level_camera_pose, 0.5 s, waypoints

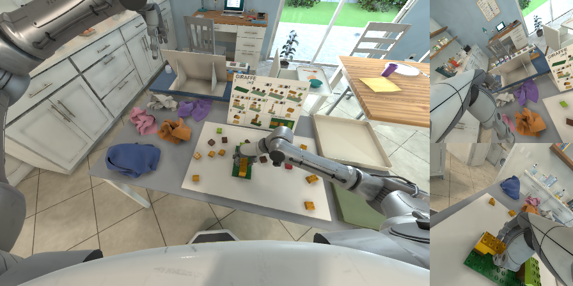R 141 650 356, 0 100 0, -98 0 20, 28, tips 15 28 134, 26 72 135, 7 72 135, -11 47 60. L -180 209 550, 0 100 0, 6 0 -100, 104, tips 9 10 133, 25 -112 135, 6 -113 135, -11 -113 131. Base. Camera 724, 0 80 59, 100 0 0
R535663339500600500402500520028t500500500i500500500m500500500r500500500 L455552387500600500506500400104t500500500i500500500m500500500r500500500 B500500500

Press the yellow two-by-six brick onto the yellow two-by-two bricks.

R535659339500600500402500522043t499492500i499509500m500509500r500499505
